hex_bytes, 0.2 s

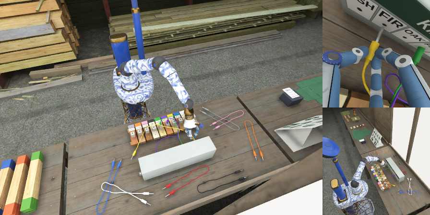R 185 1031 575, 13 86 -49, -95 -2 -30, 6, tips 0 -23 146, 7 1 148, -3 1 145. Base. Camera 1092, -2 77 64, 100 3 0

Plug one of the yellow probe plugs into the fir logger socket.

83B80281A7FA7FB808EBD800800800800800800800800800800800800
